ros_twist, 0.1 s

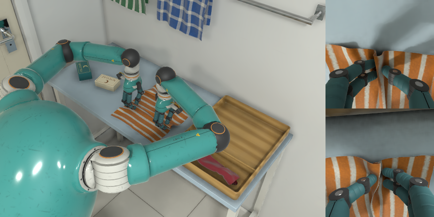R 494 -86 17, -1 0 -100, -100 1 1, 9, tips 0 -14 145, 12 13 147, -12 13 146. L 496 89 17, 0 -1 -100, 100 0 0, 7, tips 0 12 145, 12 -14 146, -12 -10 147. Base. Camera -224 -683 966, 56 47 -68, 65 -76 1

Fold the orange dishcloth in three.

right_twist: {linear: {x: 0.000, y: 0.000, z: 0.000}, angular: {x: 0.00, y: 0.00, z: 0.00}}
right_gripper: {position: 0.001}
right_thumb: {thumb_x: 0.000, thumb_y: 0.017, thumb_z: 0.000}
right_index: {index_x: 0.000, index_y: -0.013, index_z: 0.000}
right_middle: {middle_x: 0.000, middle_y: -0.013, middle_z: 0.000}
left_twist: {linear: {x: 0.000, y: 0.000, z: 0.000}, angular: {x: 0.00, y: 0.00, z: 0.00}}
left_gripper: {position: 0.000}
left_thumb: {thumb_x: 0.000, thumb_y: -0.015, thumb_z: 0.000}
left_index: {index_x: 0.000, index_y: 0.011, index_z: 0.000}
left_middle: {middle_x: 0.000, middle_y: 0.014, middle_z: 0.000}
cmd_vel: {linear: {x: 0.000, y: 0.000}, angular: {z: 0.00}}
